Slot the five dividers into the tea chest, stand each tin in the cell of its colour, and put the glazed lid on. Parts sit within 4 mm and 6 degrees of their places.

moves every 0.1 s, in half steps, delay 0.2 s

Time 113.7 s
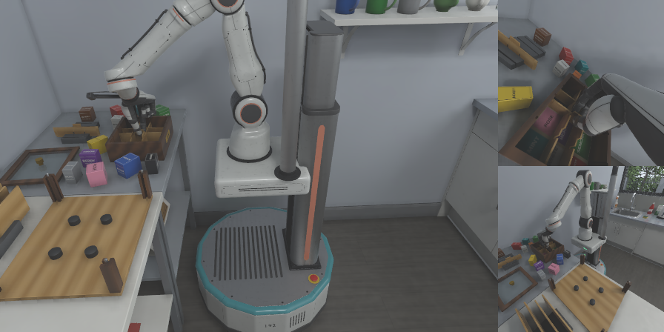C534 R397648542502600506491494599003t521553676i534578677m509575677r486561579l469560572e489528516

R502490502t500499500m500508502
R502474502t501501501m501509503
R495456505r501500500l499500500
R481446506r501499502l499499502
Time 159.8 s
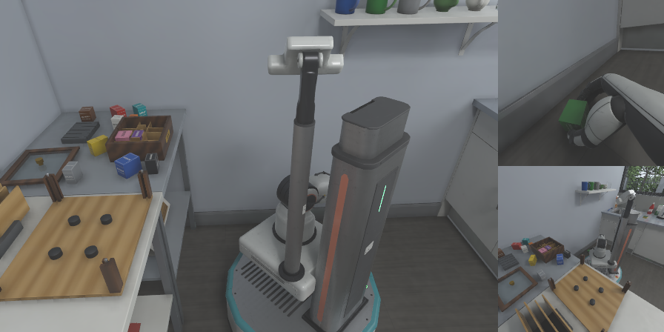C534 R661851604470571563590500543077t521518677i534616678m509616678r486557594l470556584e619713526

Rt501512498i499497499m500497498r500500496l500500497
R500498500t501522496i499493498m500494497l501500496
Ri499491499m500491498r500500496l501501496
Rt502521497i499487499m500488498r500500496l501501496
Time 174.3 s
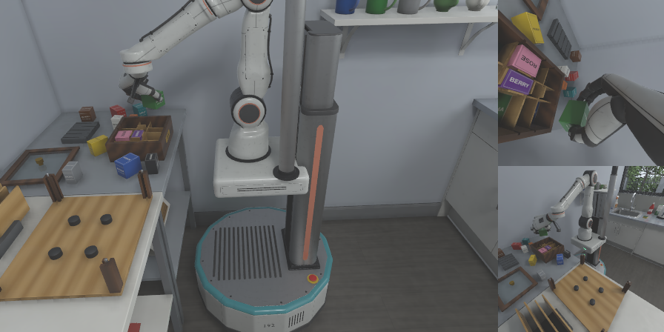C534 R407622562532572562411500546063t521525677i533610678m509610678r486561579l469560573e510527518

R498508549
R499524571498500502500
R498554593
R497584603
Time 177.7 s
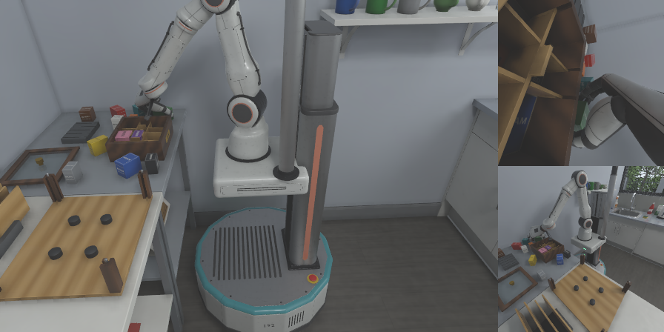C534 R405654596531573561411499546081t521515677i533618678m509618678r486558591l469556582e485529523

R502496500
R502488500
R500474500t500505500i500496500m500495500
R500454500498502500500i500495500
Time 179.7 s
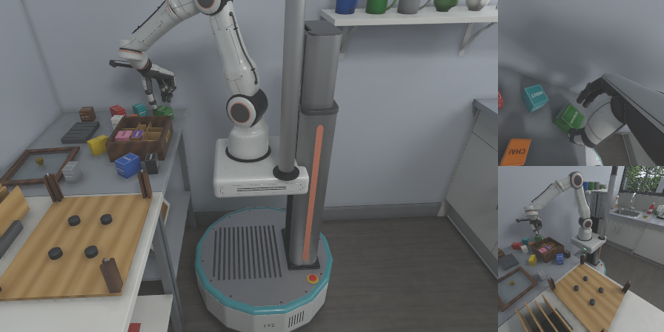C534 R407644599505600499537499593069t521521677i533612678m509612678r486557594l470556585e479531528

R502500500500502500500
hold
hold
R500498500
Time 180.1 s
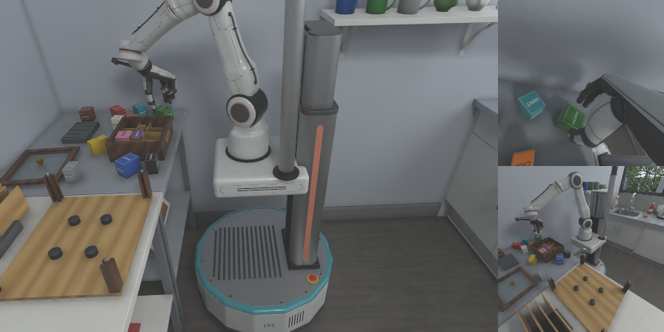C534 R407644599500600501547499588069t521521677i533612678m509612678r486557594l470556585e478531529

hold
R502502500
R502508498
R502510498
R504510499
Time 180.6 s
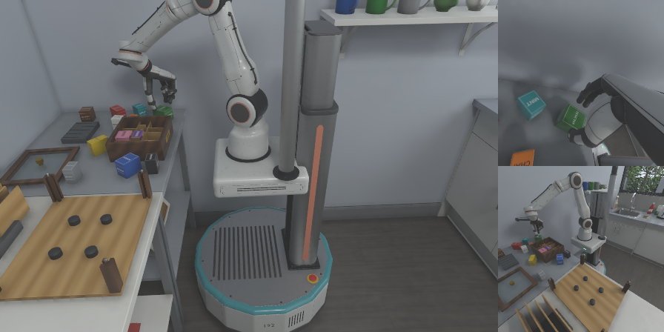C534 R407645599501600501547499588069t521521677i533612678m509612678r486557594l470556585e478531529

R504510499
R502510500t500506500i500494500m500494500
R502510498t500511500i500489500m500489500
R502510498t500512500i500488500m500488500
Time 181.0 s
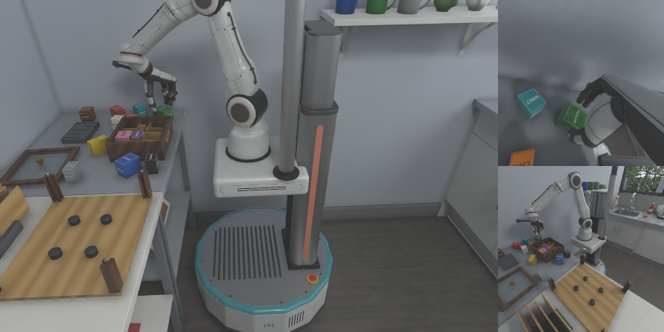C534 R407647599501600501547499588069t521521677i533611678m509612678r486557594l470556585e477531529

R502510500t500503499i500498499m500498499r500500499
R502508500t501510498i500496499m500497498r500500496l500500497
Rt502519496i499492498m500493497l501500496
Rt502522495i499490498m500491497r500500496
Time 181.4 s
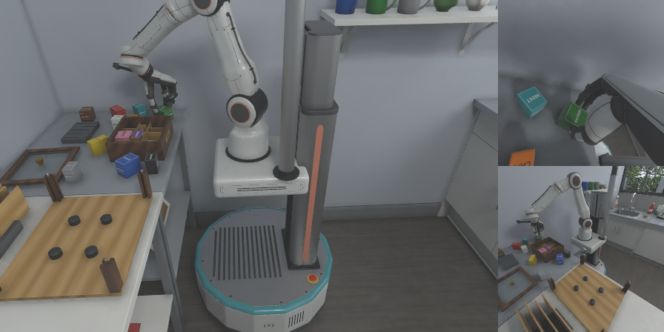C534 R407649599500600501547499588053t521528677i534603678m509603678r486557594l470556585e477532530

Rt502522496i499489498m500490498r500500496l501501496
Rr500500496
Rr500500496l501501497
Rr500501496l500501497
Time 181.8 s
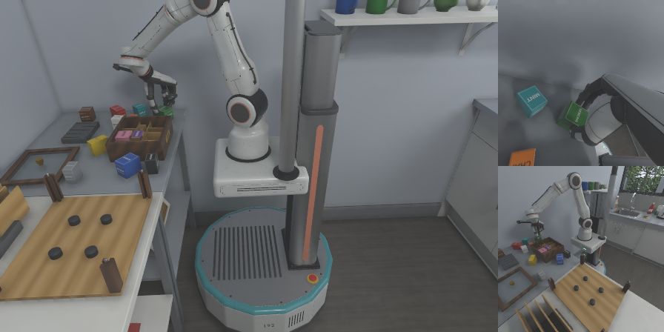C534 R407650599501600501547499588052t522530676i534603678m509603677r486557588l470557579e476532530

R502490498
R501472494500498500500r499501496l500501497
R501438474500492500500
R505404447500488500500r499501497l500501497
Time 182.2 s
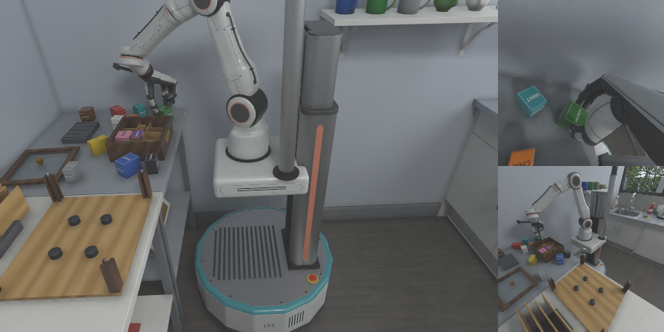C534 R407649599501600501546499589052t522530676i534603678m509603678r486557584l470558576e477532530

R508396416500482500500
R511408392498476498500r500502498
R511438376498472498500
R512466371498470500500
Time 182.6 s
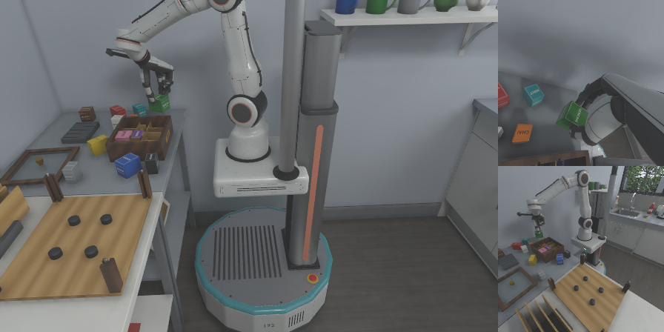C534 R408629585500600501536499593052t522530676i534603678m509603678r486558580l469559573e490528522

R512494371498470498500r499502499
R510508374496472499500
R509518382496472499500
R510524390496474499500
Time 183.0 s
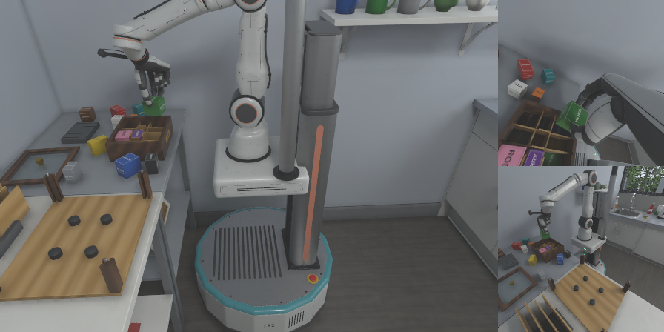C534 R410623558500600502515498599052t522530676i534603678m509603678r486560579l469559572e507527517

R508522416496480499500
R505514447496488501500
R503508473496494501500
hold
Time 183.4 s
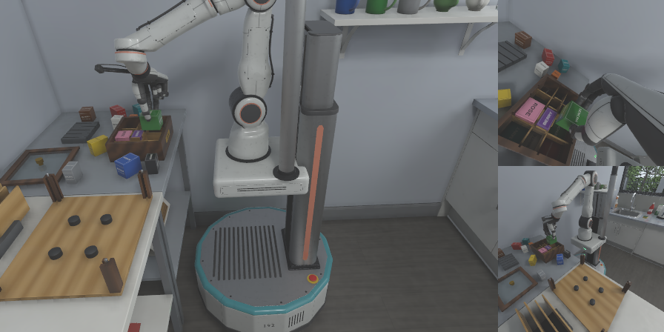C534 R412628537501600503499497600052t522530676i534603678m509603678r485561579l469559572e512527519

hold
hold
R500500500498500498500
R500504498
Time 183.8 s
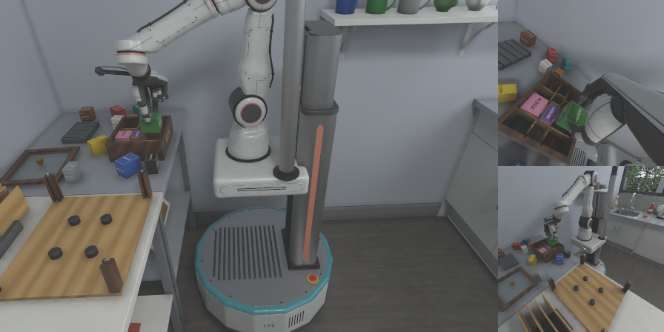C534 R412629534500600501497499600052t522530676i534603678m509603678r485561579l469559572e513528520

R500518500500500498500
R500534500
R500550500
R502556500
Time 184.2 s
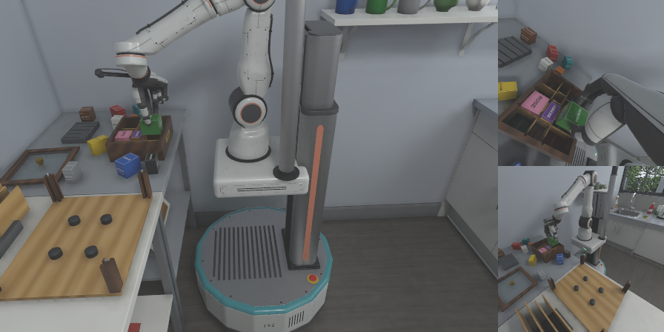C534 R412631534502600501497499600052t522530676i534603678m509603678r485561579l469559572e511527519

R502552502
R502544502t501516497i499492499m499492498
R500530502t500505499i500497499m500497499
R500514500t500499500i500501500m500501500l500500501
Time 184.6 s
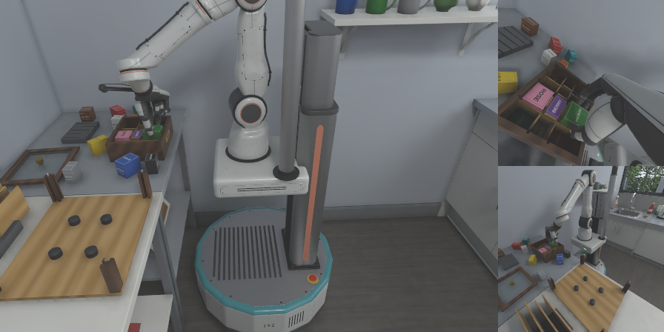C534 R412643534502600501497499600052t522530676i534603678m509603678r485561579l469559572e505527518

Rt500499500i500501500l500500501
Rt500499500i500502500m500502500l501500500
Rt500498500i500502500m500502500l501500500
Rt500497500i500503500m500503500
R500496500
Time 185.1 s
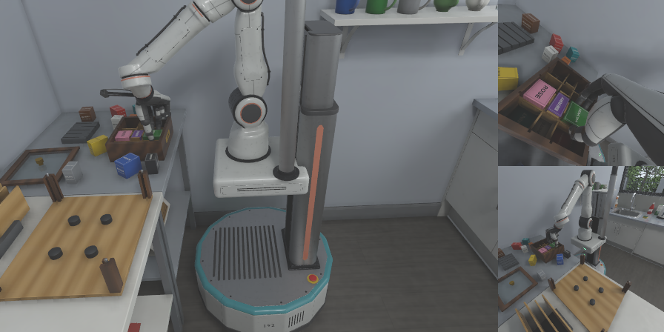C534 R412646534502600501497499600055t522528676i534604678m509605678r485561579l468559573e503527518

R500482498500498500500r501497504l501497504
R497466490500492500500r501497509l500498504
R490454469500478500500r500498506l501498508
R481452446500464500500r500499504l501500505
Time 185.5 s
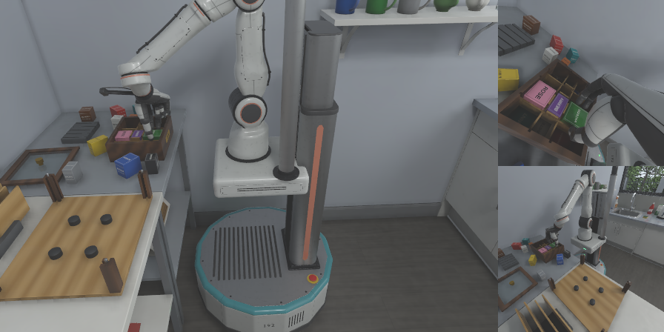C534 R412645534502600501496499600061t521525676i534607678m509608678r485560580l469558573e504527518

R472468419498446500500r500500503l501500502
R465488398498434500500l500500502
R461498386498426500500r500500503l500500502
R462502388496428501500r500500503
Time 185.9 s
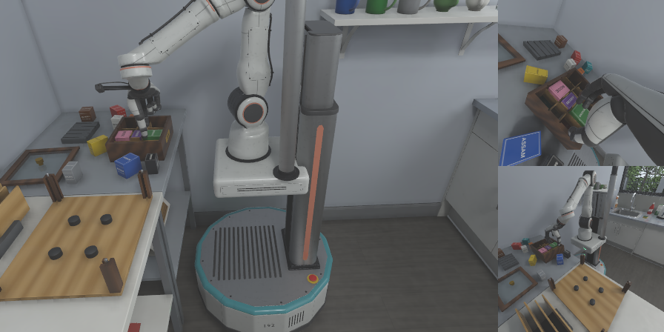C534 R407636519501600501464499593062t521525676i534608678m509608678r486557588l469557580e511527520

R470516407494438501500r500500503l501500502
R477530432494454501500r500500503
R487540461496472501500
R496538484496488501500l500499501
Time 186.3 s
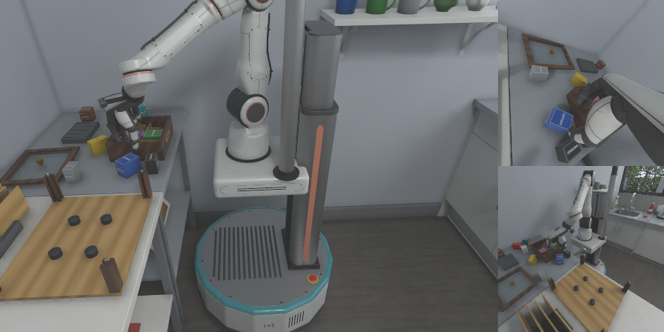C534 R399638497502600502424500565062t521525676i534608678m509608678r486557592l470556583e510527521

R499526496
hold
hold
hold
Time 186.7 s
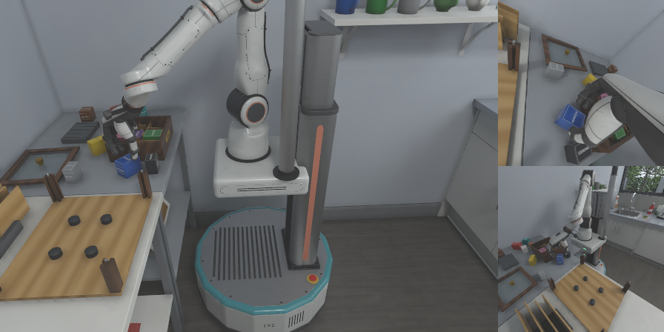C534 R398644493502600501419501558062t522525676i534608678m509608678r486557594l470556584e506527519

R500518502500500502500t500501500
R500534502t500506500i499497500m500497500r500500499l501500499
R500528502t500502500i500498500m500498500r499500500l501500500
R500512502t500506500i500493500m500493500
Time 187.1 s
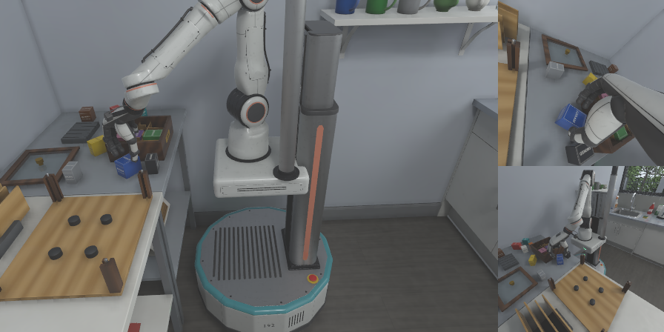C534 R398646493501600501419500558062t522525676i534608678m509608678r486557594l469555584e505527519

Rt500510500i500489500m500489500r500500501l500500501
Rt500507499i500497499m500497499r500500499l500500499
Rt500498500i500501500m500499500r501500500l500500501
R500498502t500507498i499496499m499496498r500500498l500500499
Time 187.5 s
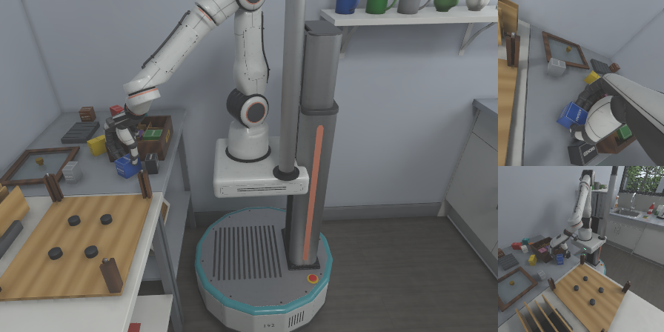C534 R398650494501600501419500558046t522532677i534599678m509599678r486557594l470555584e503527518

R500482500t501515497i499491499m499491498r500500496l501501496
R500462500t501522495i499488498m499489497l501501496
R502428504r500500496l501501496
R504400514498504500500t502522495m500490497r500500496l501501497
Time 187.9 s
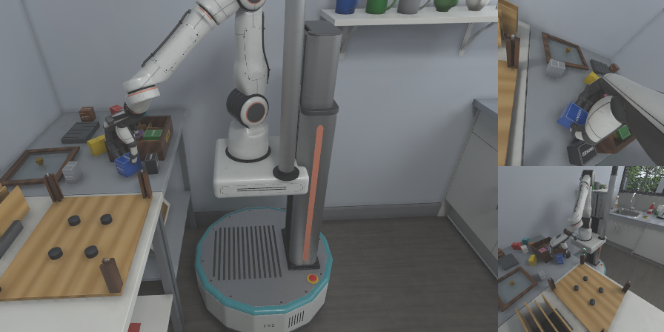C534 R398647494501600501419500558044t522533676i533599678m509599677r486557591l470556582e504527518

R507400537500516500500r500501496l501501497
R512418565500526500500r500501496l500501497
R518450594500538500500r500501496l500501497
R523476616502546498500
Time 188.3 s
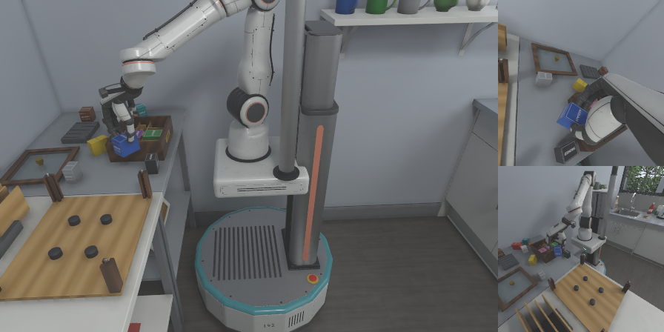C534 R399628499500600500423500564044t521534676i534598678m509598677r486558586l470557578e514528523

R526492624502550498500r499501496l500501497
R526498626502552498500
R526506630504552498500
R524514628504552498500i499489498r500502499l500501499
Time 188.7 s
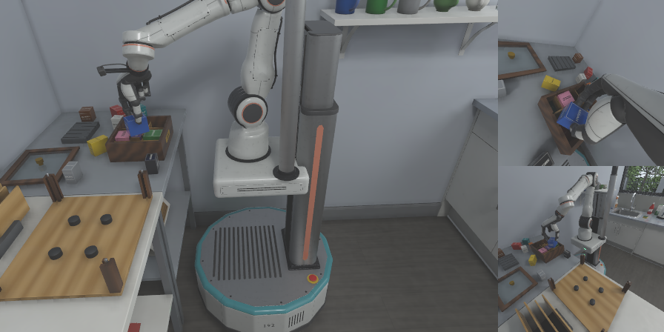C534 R404623524500600499449501586044t521534676i534598678m509598677r486559581l469559574e521529523

R523520620504548499500
R522524608506544499500
R518520578506532497500
R510514549504520498500
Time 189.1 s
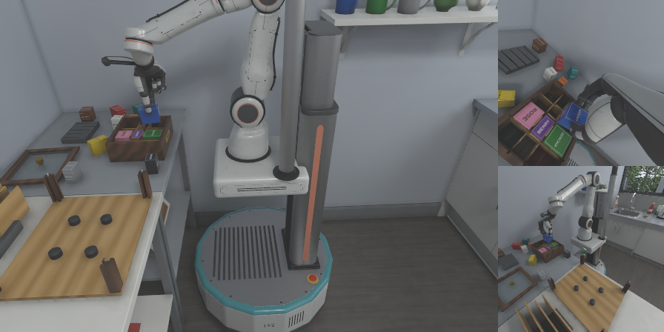C534 R409626550501600498483502599044t521534676i534598678m509598677r486560580l469560573e519528518

R505506524504510499500
hold
hold
hold
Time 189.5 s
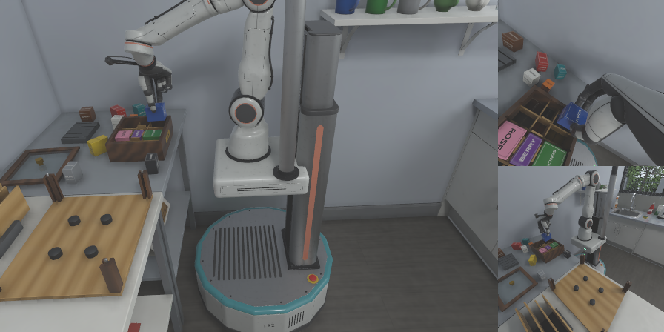C534 R411629559501600499497501600044t521534676i534598678m509598677r486560580l469560573e513528517

R502502502504500503500
R504504501505500507500
R504512499
R502520502
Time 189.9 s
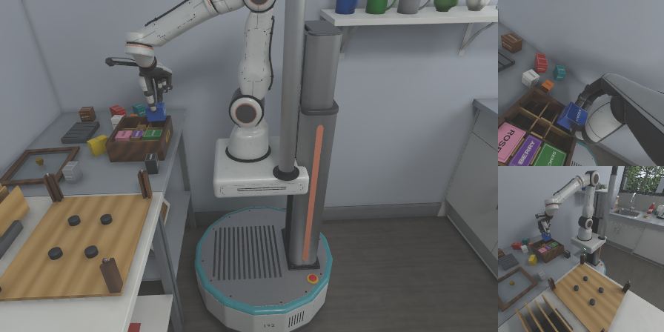C534 R411629559500600502497498600044t521534676i534598678m509598677r486560580l469560573e514528517

R500530502
R500536500
R500534500
R502528500t501516497i499492498m500492498
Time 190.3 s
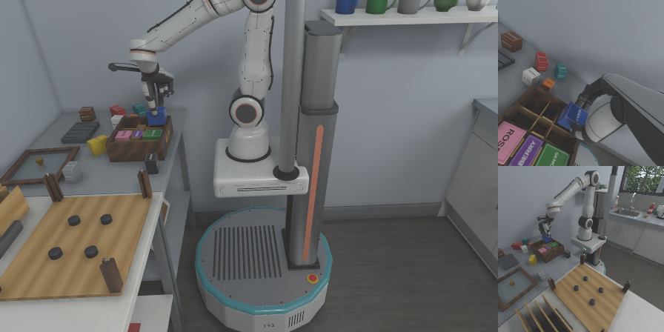C534 R411633560498600502497498600044t521534676i534598678m509598677r486560580l469560573e513528517

R502518500t500505499i500497499m500497499
R500508500t500499500i500501500m500501500
R500502502t500499500
Rt500499500i500502500m500502500
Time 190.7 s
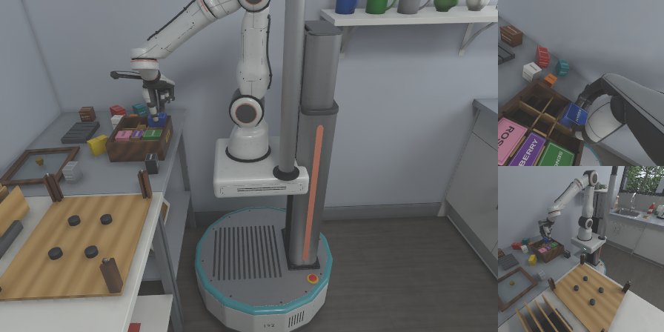C534 R412640559498600502497498600044t521533676i534598678m509599678r486560580l469560573e510527517

Rt500498500i500503500m500502500
Ri500504500m500503500r500499501l500499501
Rm500503500r500499502l501497504
Rr500498509l502495506
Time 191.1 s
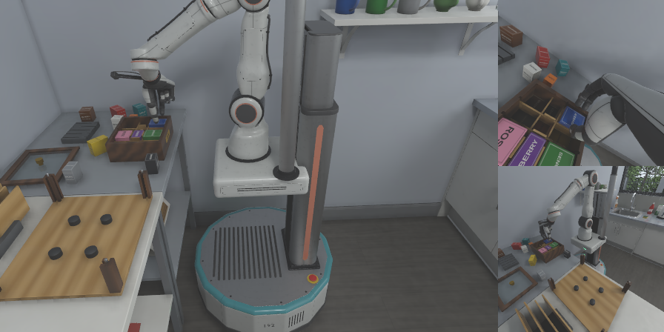C534 R411640560498600502497498600050t521530676i534602678m509601678r486560580l469560573e510527517

R490496503t500495500i500505500m500505500r500498507l500499506
R475488511t500494500i500506500m500506500l500499503
R447484525r500500503l500500502
R416488539r500500503l501500502
